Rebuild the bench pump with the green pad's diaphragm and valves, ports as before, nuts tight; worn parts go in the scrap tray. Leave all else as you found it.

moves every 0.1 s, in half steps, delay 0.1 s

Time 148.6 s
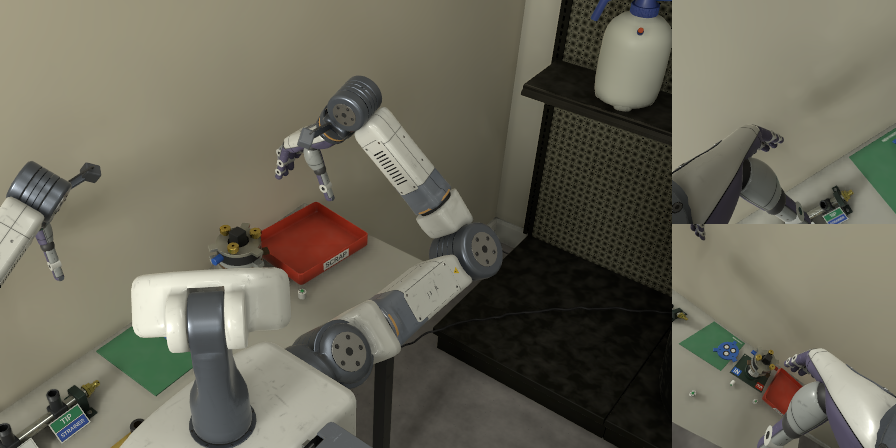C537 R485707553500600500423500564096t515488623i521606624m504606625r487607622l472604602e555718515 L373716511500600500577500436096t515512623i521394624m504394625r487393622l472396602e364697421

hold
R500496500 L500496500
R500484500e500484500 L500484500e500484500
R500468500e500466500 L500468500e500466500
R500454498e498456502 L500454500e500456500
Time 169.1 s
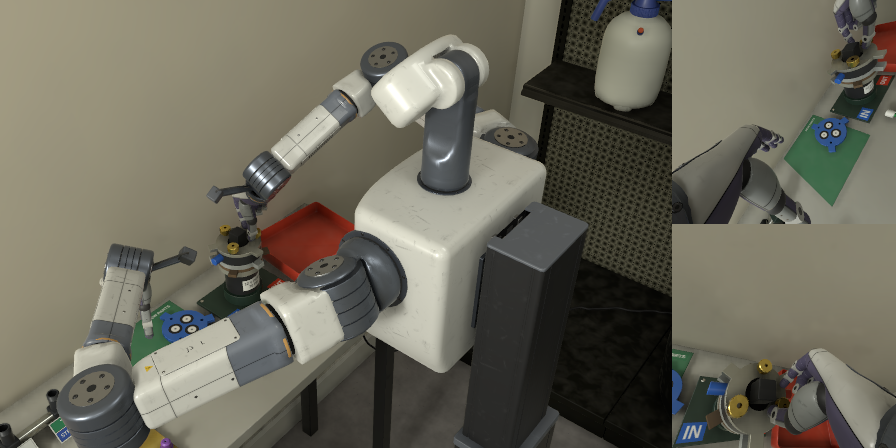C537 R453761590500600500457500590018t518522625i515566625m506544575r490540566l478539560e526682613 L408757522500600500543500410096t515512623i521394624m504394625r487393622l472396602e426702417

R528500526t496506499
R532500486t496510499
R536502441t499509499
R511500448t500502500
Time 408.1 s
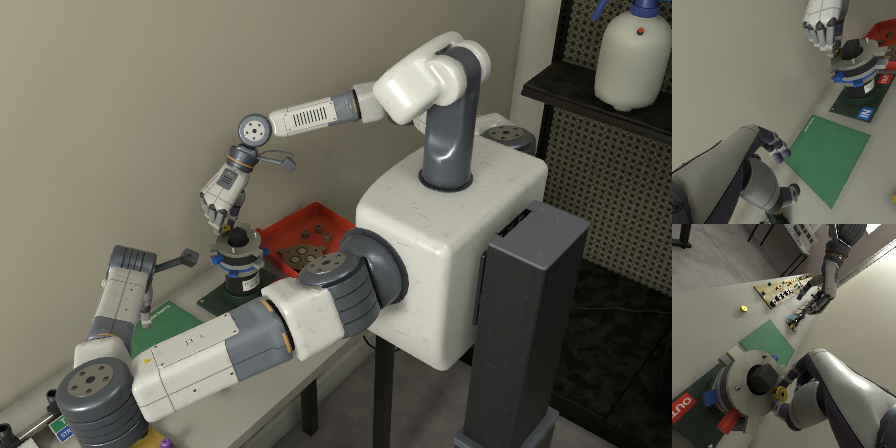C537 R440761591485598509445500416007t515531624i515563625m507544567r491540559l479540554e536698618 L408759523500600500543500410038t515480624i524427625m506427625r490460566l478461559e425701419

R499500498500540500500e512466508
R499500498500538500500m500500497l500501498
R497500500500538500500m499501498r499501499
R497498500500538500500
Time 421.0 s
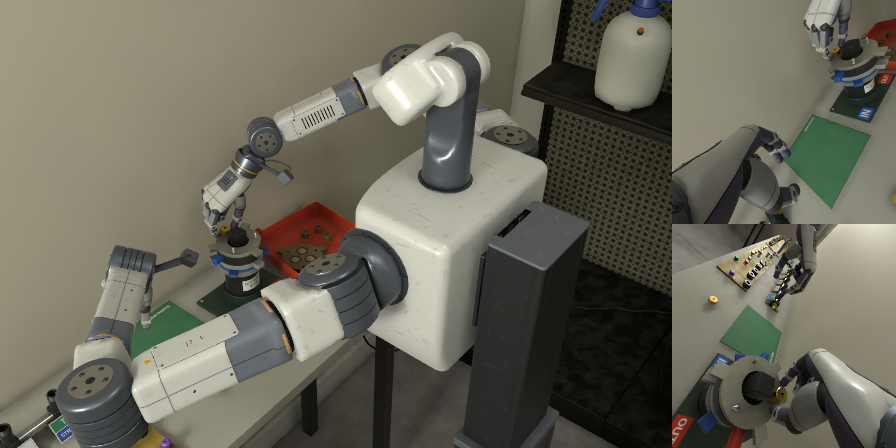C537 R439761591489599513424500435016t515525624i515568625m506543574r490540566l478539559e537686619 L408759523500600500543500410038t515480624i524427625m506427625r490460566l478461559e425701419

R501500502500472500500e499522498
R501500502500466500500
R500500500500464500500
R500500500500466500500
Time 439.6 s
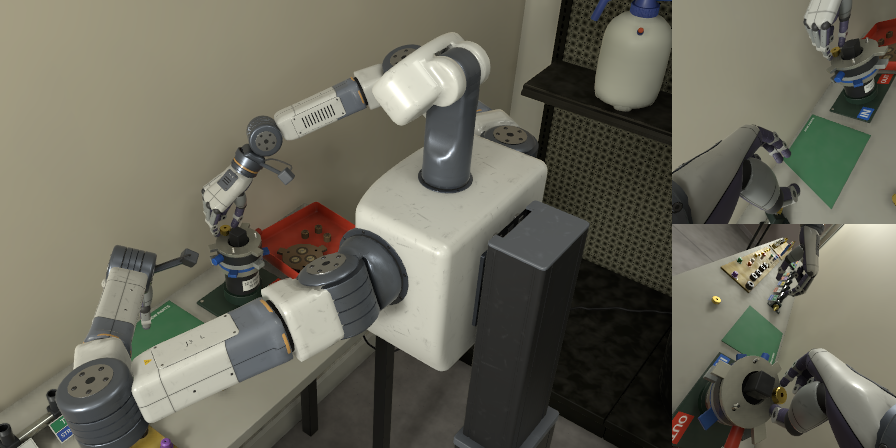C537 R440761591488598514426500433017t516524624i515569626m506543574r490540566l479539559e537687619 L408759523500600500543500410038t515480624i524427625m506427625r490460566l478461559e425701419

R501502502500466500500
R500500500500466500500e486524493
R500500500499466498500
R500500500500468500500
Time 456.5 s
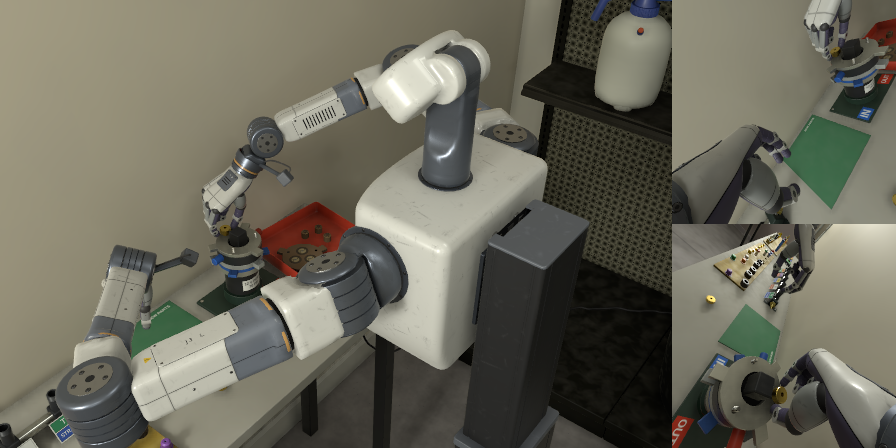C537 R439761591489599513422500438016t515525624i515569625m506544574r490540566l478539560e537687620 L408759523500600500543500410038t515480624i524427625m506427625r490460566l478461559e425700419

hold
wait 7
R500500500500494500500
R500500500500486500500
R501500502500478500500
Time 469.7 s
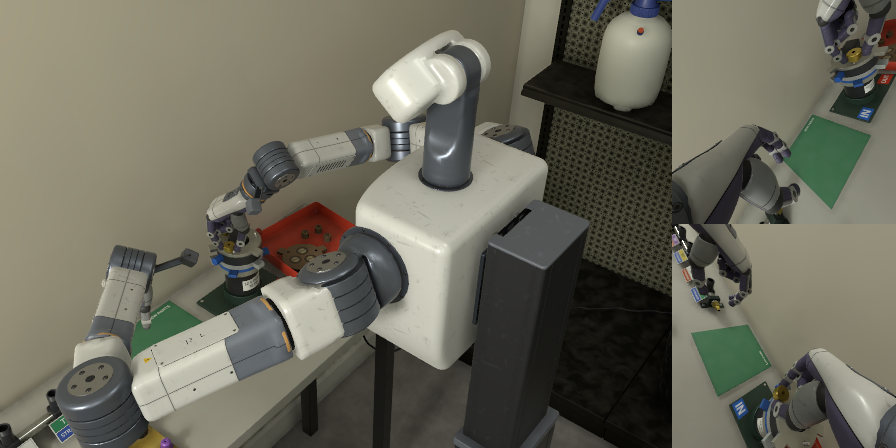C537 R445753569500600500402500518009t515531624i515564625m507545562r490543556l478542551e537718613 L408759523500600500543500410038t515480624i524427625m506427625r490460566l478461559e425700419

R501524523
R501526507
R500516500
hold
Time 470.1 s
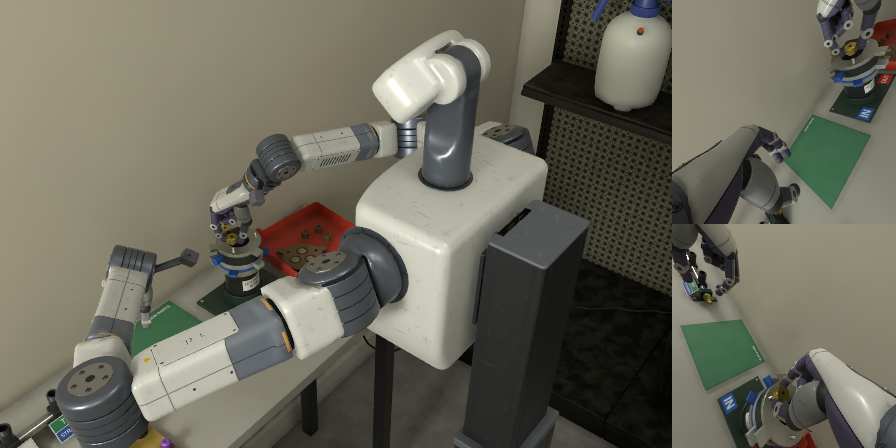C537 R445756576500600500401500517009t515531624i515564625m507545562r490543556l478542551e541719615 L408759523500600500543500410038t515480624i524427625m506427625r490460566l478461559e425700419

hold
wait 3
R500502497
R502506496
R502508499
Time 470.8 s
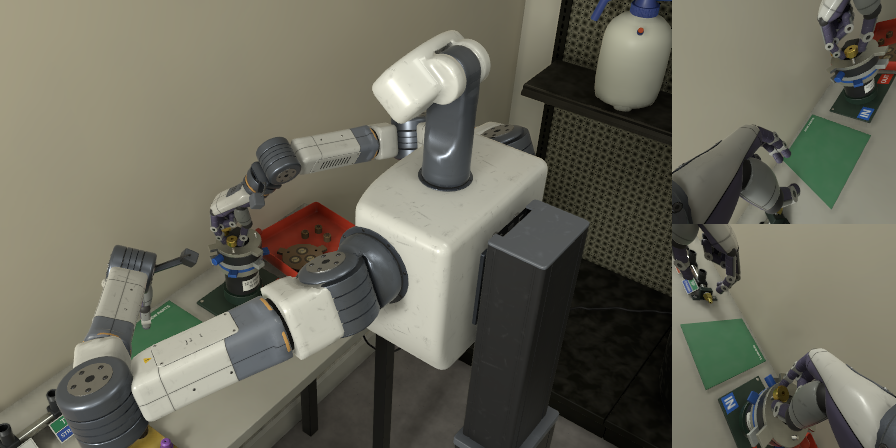C537 R445757575500600500401500517009t515531624i515564625m507545562r490543556l478542551e541719614 L408759523500600500543500410038t515480624i524427625m506427625r490460566l478461559e425700419

R500508500
R500508500
R500508500
R500508500
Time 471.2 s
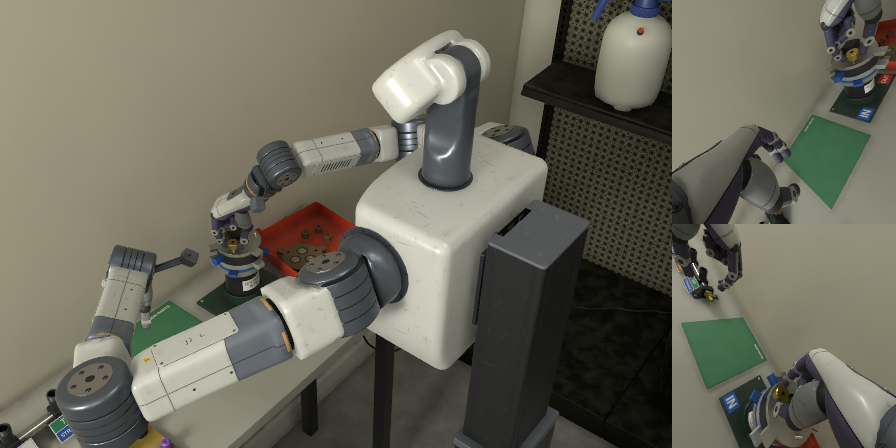C537 R445759575500600500401500517008t515531624i515564625m507545562r490543556l478542551e541720614 L408759523500600500543500410038t515480624i524427625m506427625r490460566l478461559e425700419

R500508500t501515495
R500506500
R502504499
hold
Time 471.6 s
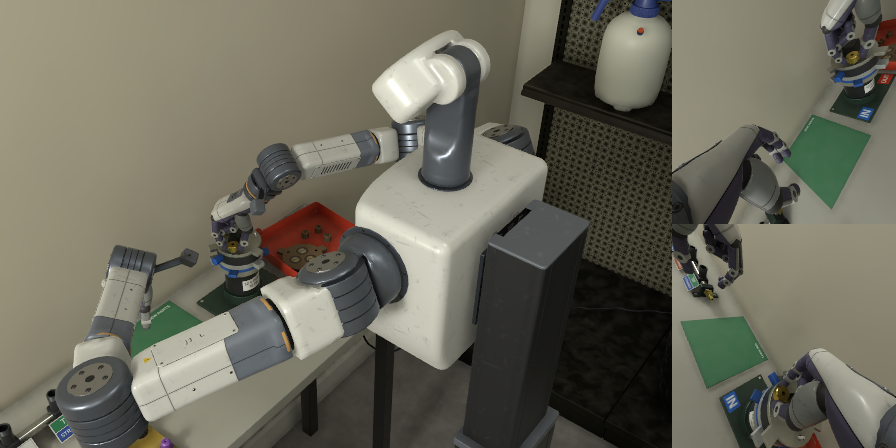C537 R445761575500600500402500517008t514531624i515564625m507545562r490543556l478542551e541721614 L408759523500600500543500410038t515480624i524427625m506427625r490460566l478461559e425700419

hold
Rt501511497i502487496
R502498499t501504499i501496499
Rt500499500i500501500
R500500500t500497500i500503500
R500500500t500497500
R502500499
R509498495
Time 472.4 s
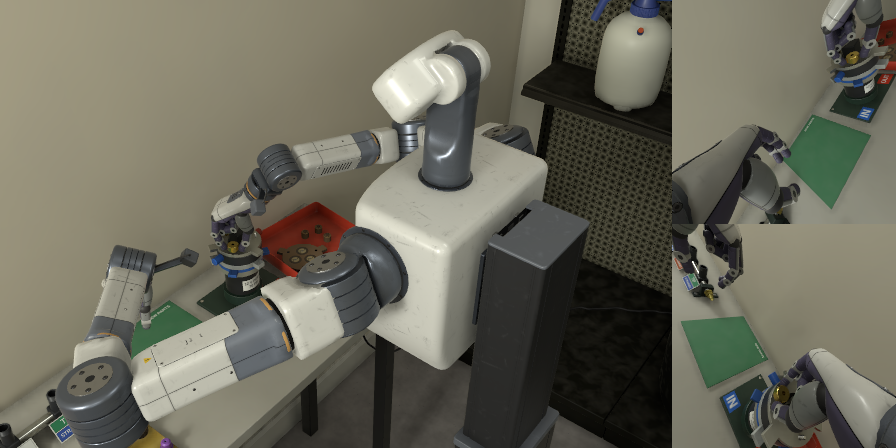C537 R445761575500600500401500517013t514529624i515568625m507545562r490543556l478542551e541721614 L408759523500600500543500410038t515480624i524427625m506427625r490460566l478461559e425700419

R516498494500498500500
R519500510
R515500527
R485502529i501493499e495488504
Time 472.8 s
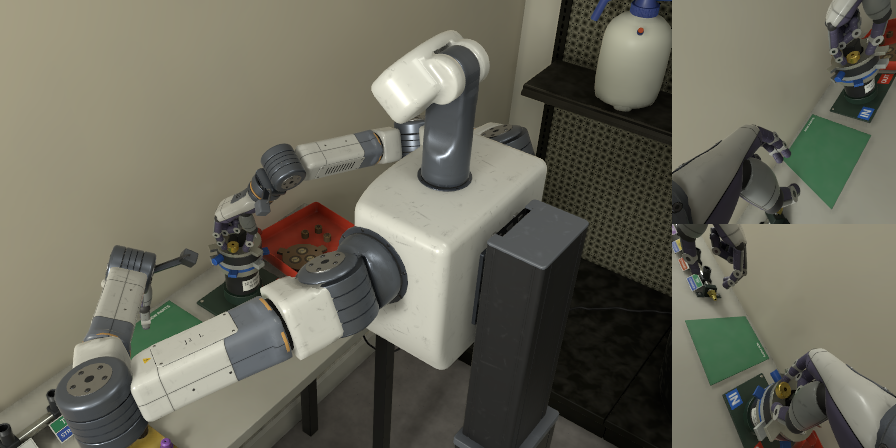C537 R448760575500600500401500516017t514528624i514574626m507545562r490543556l478542551e543721615 L408759523500600500543500410038t515480624i524427625m506427625r490460566l478461559e425700419

R455502515i501492499
R458500491t500498500i500497499m500499503r500499502l500499501
R480498470t501498500i500501500m500499506l501497503
R483500465r500499505l500499504
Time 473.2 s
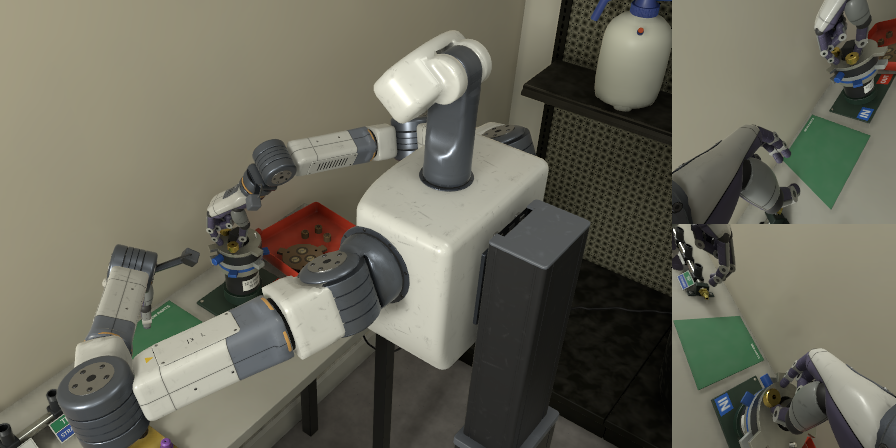C537 R442761578500600500401500516016t512524624i515567625m507545563r490543556l478542551e540720614 L408759523500600500543500410038t515480624i524427625m506427625r490460566l478461559e425701419

R484500466t507506500m500499503r500500502l500500502
R524500472t507511499m500500502r500500502l500500502
R567502483t503511499m500500501r500499501
R552502506t500503500m500500502r500500502l500500502
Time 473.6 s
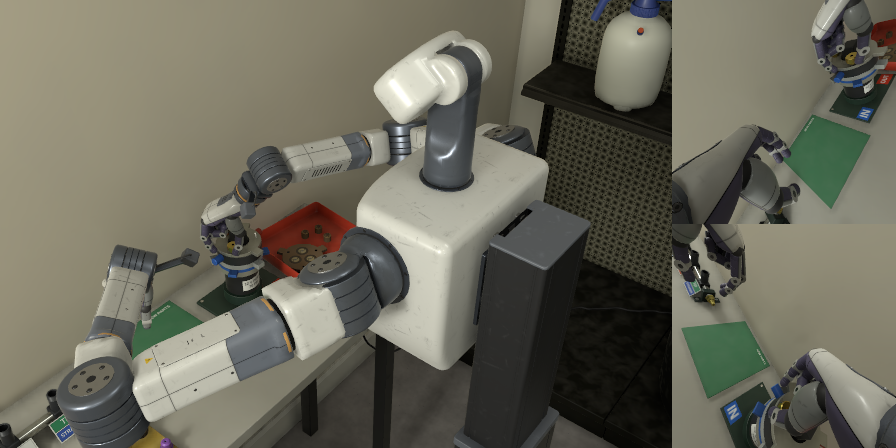C537 R442761571500600500401500516017t516524624i515569625m507543568r490542560l478540554e537721612 L408759523500600500543500410038t515480624i524427625m506427625r490460566l478461559e425701419

R512498527t499499500m500500502r500500502l500500502
R498500538t498497500m499500503r500500502
R500502547i498498500r500500502l501500501
R480502541i498492499m500500502l501500501
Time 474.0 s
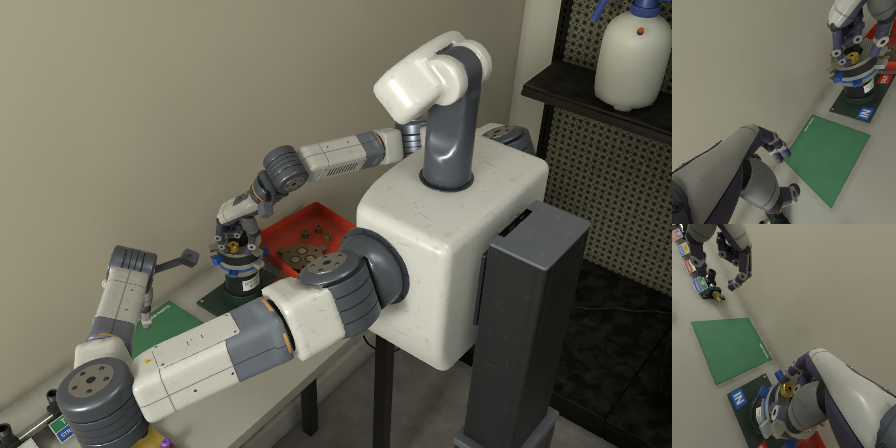C537 R448760573499600499401499515018t516526624i516575626m507543571r490541562l478540557e543721615 L408759522500600500543500410038t515480624i524427625m506427625r490460566l478461559e425701418

R454500520i500491499r500499501e464488491
R463498490i500496499r500499501l500499501
R483498467i500499500m500500501r500499501
R483500462i500501500r500500502l500500501
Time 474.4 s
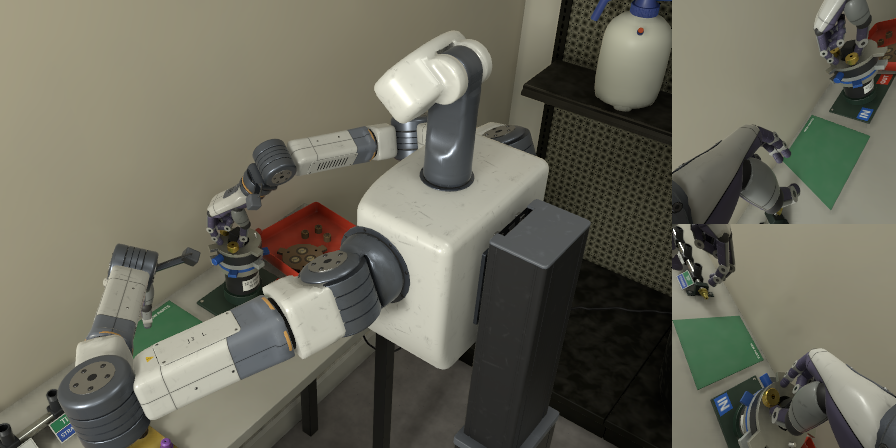C537 R443761578500600500401500516017t513523624i515567625m507543573r490541564l479540558e540720614 L408759523499600500543500410038t515480624i524427625m506427625r490460566l478461559e425701419

R480500467t505507500l500500501
R523500475t505511499
R568502484t502510499
R554502504t500503500
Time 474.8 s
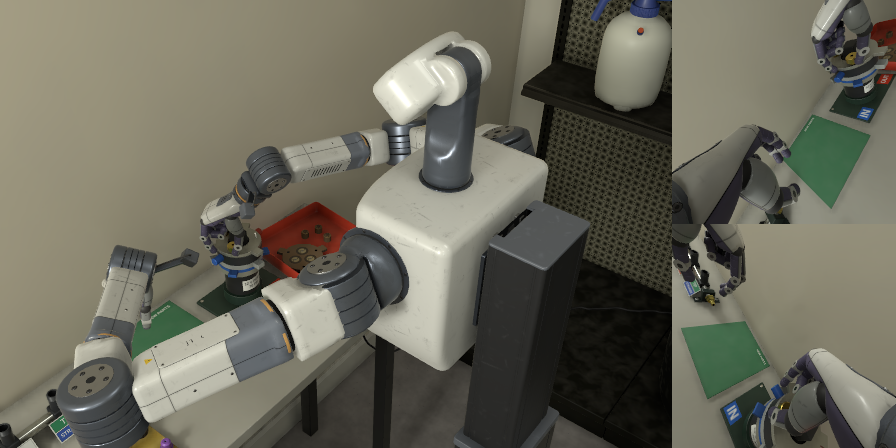C537 R442761571500600500401500516017t516524624i515568625m507543573r490541566l478539559e537721612 L408759523500600500543500410038t515480624i524427625m506427625r490460566l478461559e425701419

R511498525t499499500m500500501
R497500539
R499502548t499498500
R480504541i499493499
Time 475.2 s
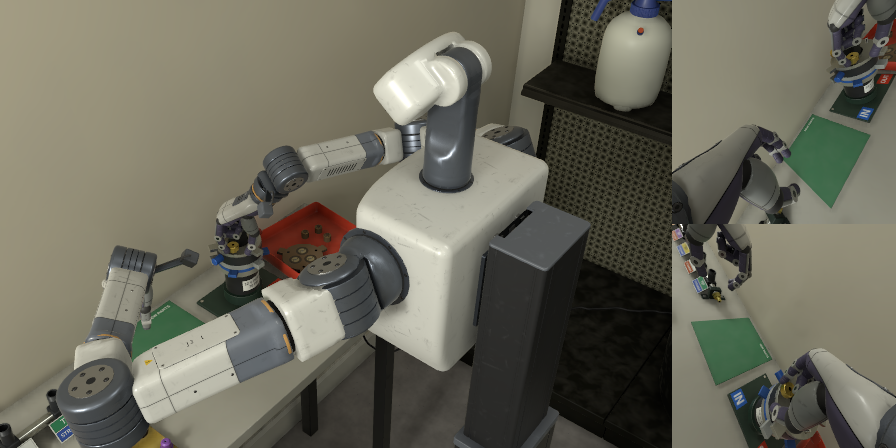C537 R448760573499600500401499515018t516526624i516574626m507543574r490541566l478539559e543721615 L408759522500600500543500410038t515480624i524427625m506427625r490460566l478461559e425701418

R457500521i500492499
R463496490i500497500e463492487
R483498467i500499500
R494500468i500501500
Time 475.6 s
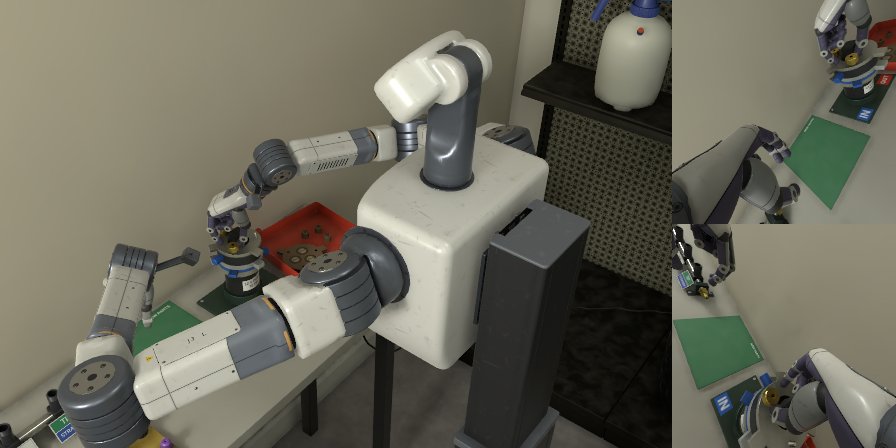C537 R443761579500600500401500516017t513523624i515567625m507543574r490541566l478539559e540720614 L408759523499600500543500410038t515480624i524427625m506427625r490460566l478461559e425701419

R499500480t506507500
R510500499t505509499
R521502509t503509499
R516502510t501507499
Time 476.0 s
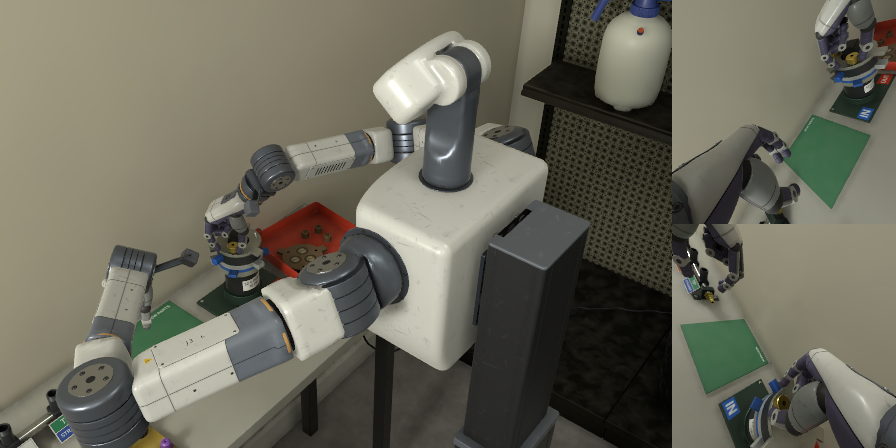C537 R443761574500600500401500516018t516522625i515568625m507543574r490541566l478539559e539720613 L408759523500600500543500410038t515480624i524427625m506427625r490460566l478461559e425701419

hold
Rt499501500
Rt498500500
R502500499t498499500
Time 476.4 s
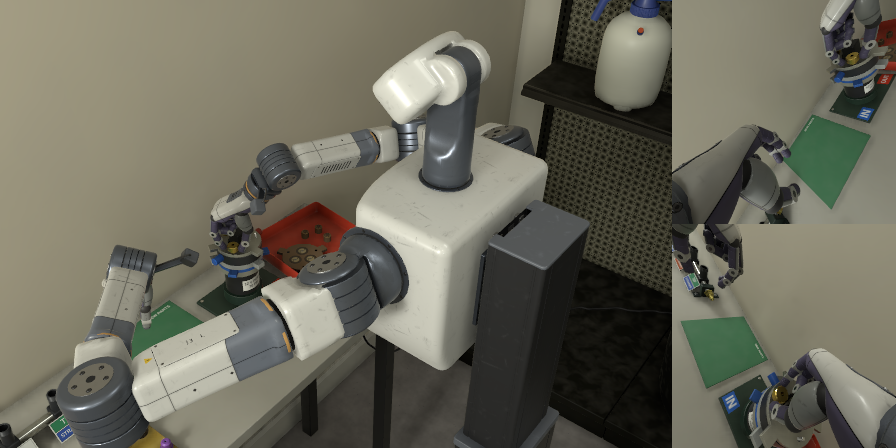C537 R445761576500600500401500516013t517528624i515568625m507543574r490541566l478539559e541721614 L408759523500600500543500410038t515480624i524427625m506427625r490460566l478461559e425701419

R510500494
R519500492t499498500
R522500507
R515500524
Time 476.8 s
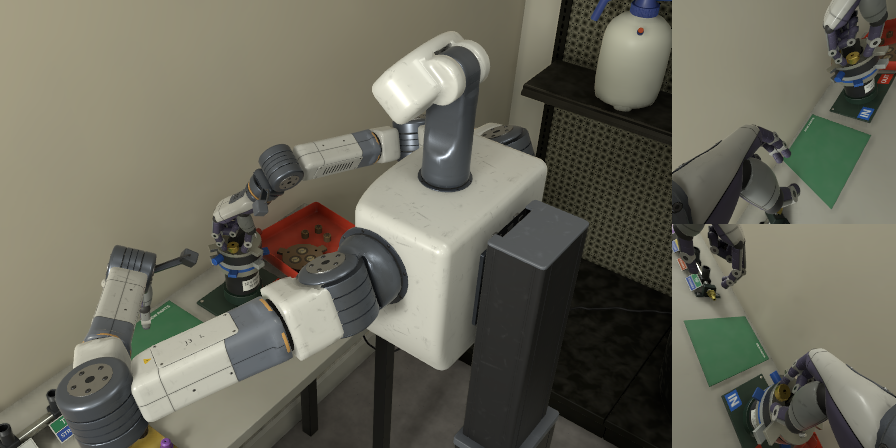C537 R447761575500600500401500516016t515527624i515571626m507543574r490541566l478539559e542721614 L408759523500600500543500410038t515480624i524427625m506427625r490460566l478461559e425701419

R484502527i501493499
R453502516i501492499
R461500491i500497500
R483500470i499500500
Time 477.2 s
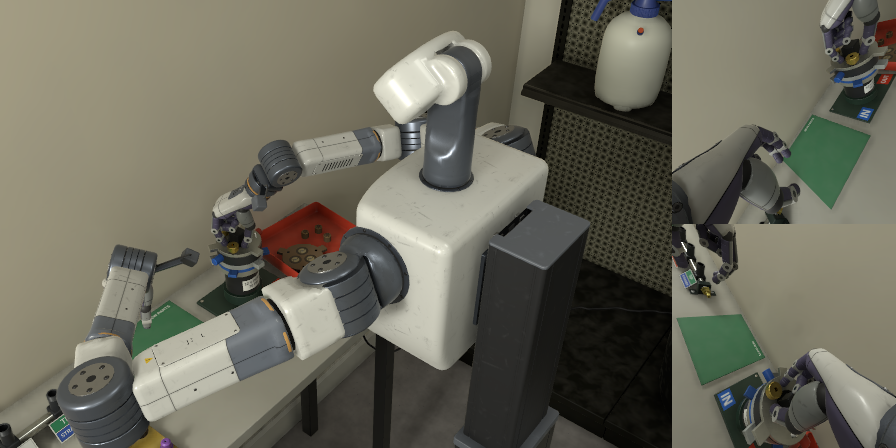C537 R444761579500600499401500516015t515525624i515568625m507543574r490541566l478539559e541720614 L408759523499600500543500410038t515480624i524427625m506427625r490460566l478461559e425701419

R485498463t503504500
R482498466t507507500i500501500e473498486
R522500473t506511499e508500504
R567502483t502510498e547504521
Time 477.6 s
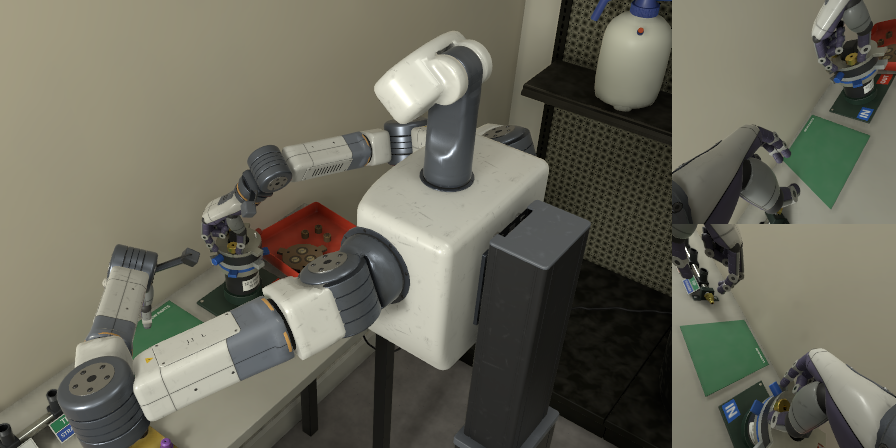C537 R441761573500600500401500516021t515519625i515568625m507543574r490541566l478539559e536721612 L408759523499600500543500410038t515480624i524427625m506427625r490460566l478461559e425701419

R552502506t500503499
R512498527t499499500
R498500538t498497501
R500502547
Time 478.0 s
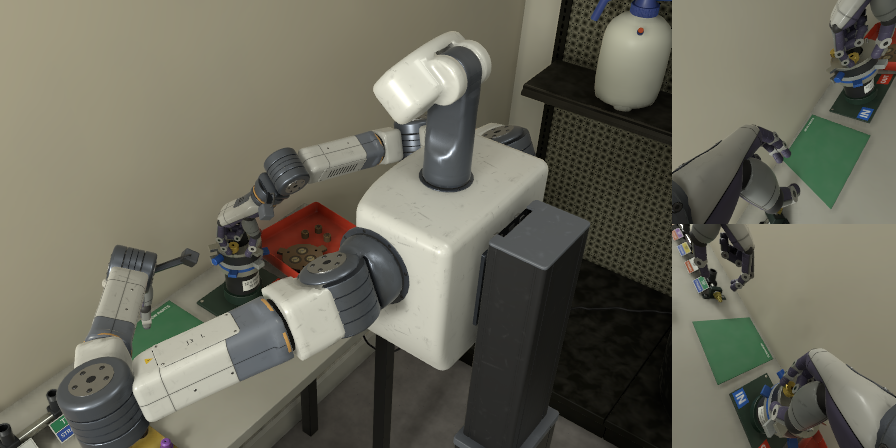C537 R449761572499600499401499515014t516527624i517570626m507543574r490541566l478539559e542721615 L408759523500600500543500410038t515480624i524427625m506427625r490460566l478461559e425701418

R480502541i498493499
R456500522i500491499
R461498491i500497500
R482500466
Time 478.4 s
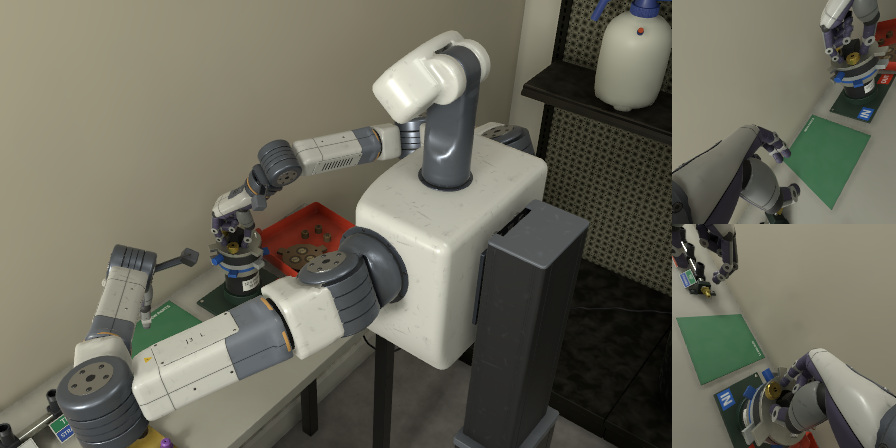C537 R444761579500600499401500516016t515525625i515568625m507543574r490541566l478539559e541720615 L408759523500600500543500410038t515480624i524427625m506427625r490460566l478461559e425701419

R483502462i500501500
R483500467t506506499
R523500475t505511499
R568502484t502510498e547502521
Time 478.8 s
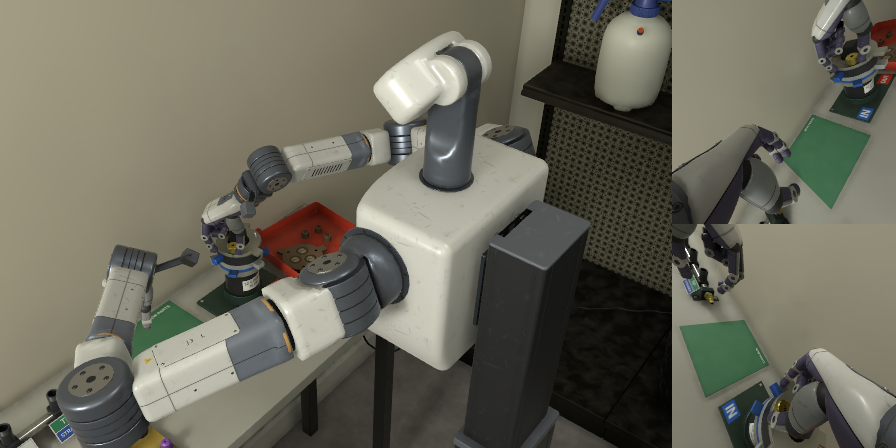C537 R440761573500600500401500516022t515519625i515568625m507543574r490541566l478539559e536721612 L408759523499600500543500410038t515480624i524427625m506427625r490460566l478461559e425701419

R554502504t500503500
R511498525t499499500
R497500539
R499502548
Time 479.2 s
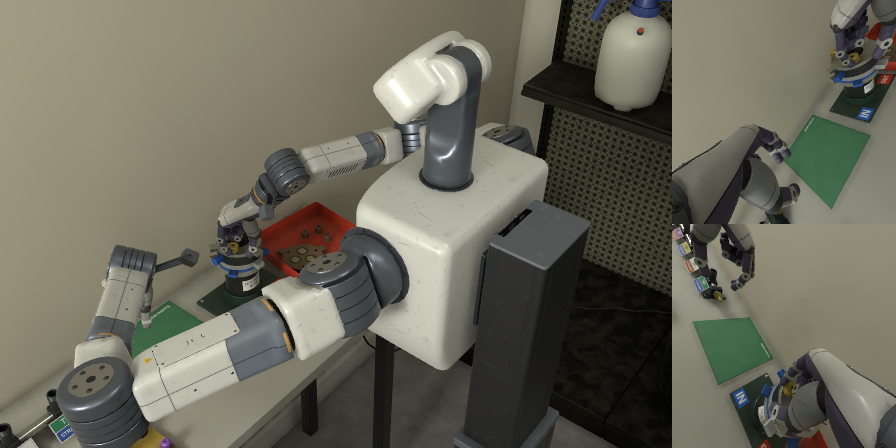C537 R449761572499600499401499515015t516527624i516570626m507543574r490541566l478539559e542721615 L408759523499600500543500410038t515480624i524427625m506427625r491460566l478461559e425701418

R481502542i498493499
R457500521i500492499
R461498491i500497499
R480500467i501500500
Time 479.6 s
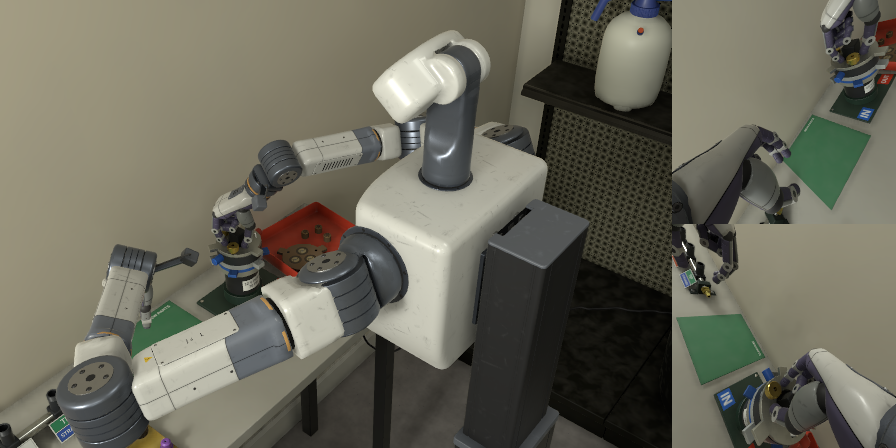C537 R444761579500600499401500516015t515526624i515568625m507543574r490541566l478539559e541720615 L408759523500600500543500410038t515480624i524427625m506427625r491460566l478461559e425701419

R482500460t502502500i500501500
R481500466t506507500
R523500475t505511499
R568502484t502510499e547502521
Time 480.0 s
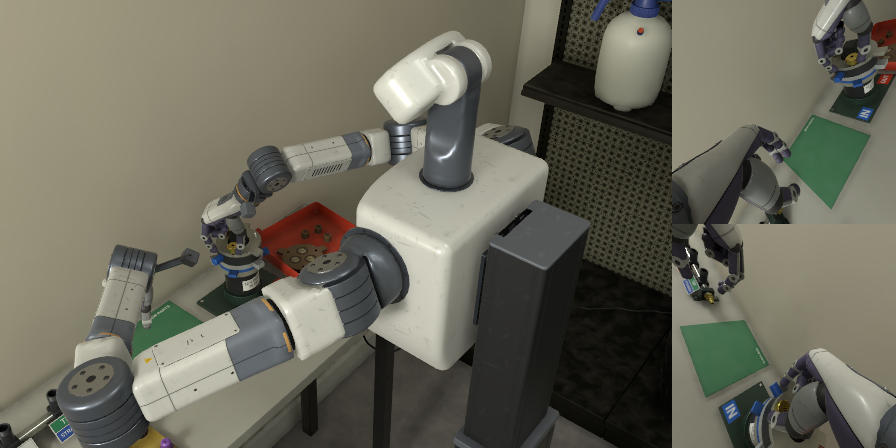C537 R440761573500600500401500516021t515519625i515568625m507543574r490541566l478539559e536721611 L408759523500600500543500410038t515480624i524427625m506427625r491460566l478461559e425701419

R552502506t500503499
R511500525t499499500
R498500538
R499500548
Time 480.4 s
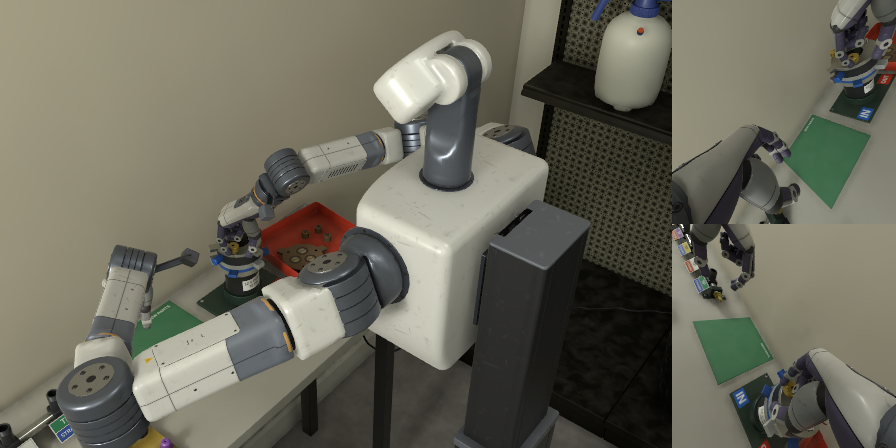C537 R449761571499600499401499515014t516527624i516570626m507543574r490541566l478539559e542721614 L408759523499600500543500410038t515480624i524427625m506427625r490460566l478461559e425700418

R479502544t499499500i498493499
R456502522i499491499
R463498490i500497500
R484498469i501500500
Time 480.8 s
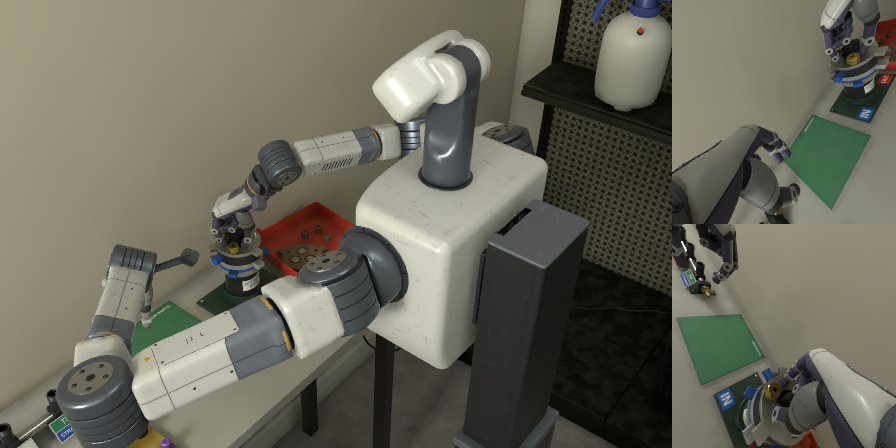C537 R444761579500600499401500516015t515526624i515568625m507543574r490541566l478539559e541720615 L408759523500600500543500410038t515480624i524427625m506427625r491460566l478461559e425701419

R494500468i500501500
R499500480t506506500i500501500
R510500497t506509500
R521502509t504509499
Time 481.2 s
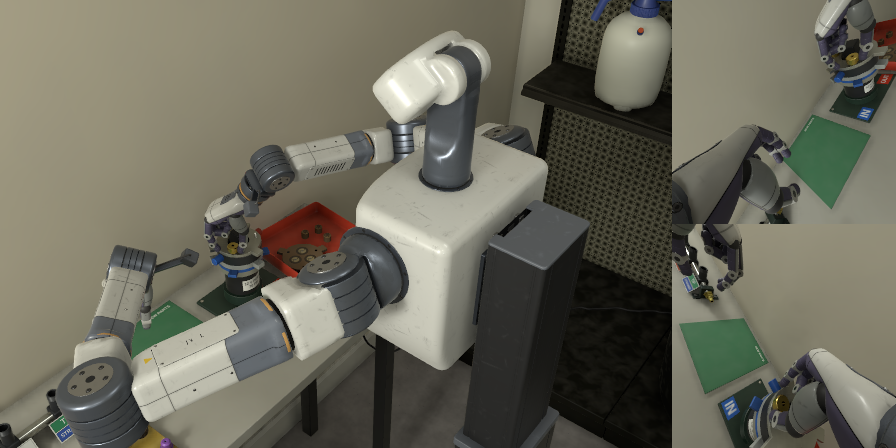C537 R442761574500600500401500516021t514520625i515568625m507543574r490541566l478539559e538721613 L408759523500600500543500410038t515480624i524427625m506427625r491460566l478461559e425701419

R516500510t502507499
R507500505t500503499
Rt498499500
hold
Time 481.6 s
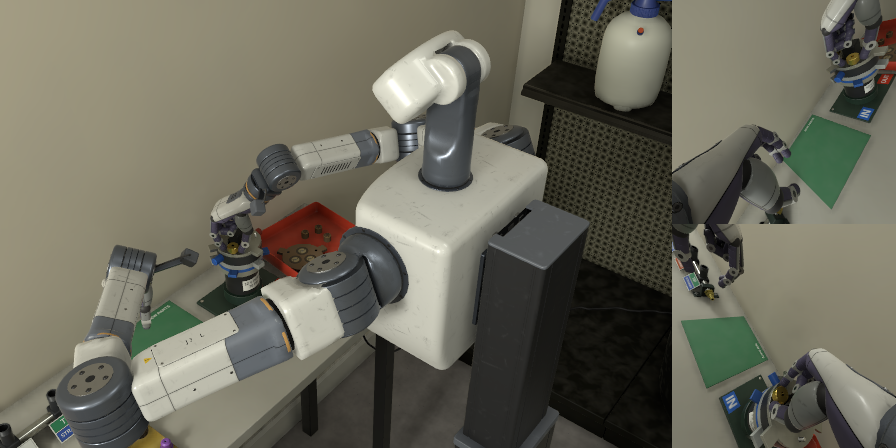C537 R445761575500600500401500516013t518528624i515568625m507543574r490541566l478539559e541721614 L408759523500600500543500410038t515480624i524427625m506427625r490460566l478461559e425701419

R502500499t498498500
R510500494t499498500
R520500493
R522500507
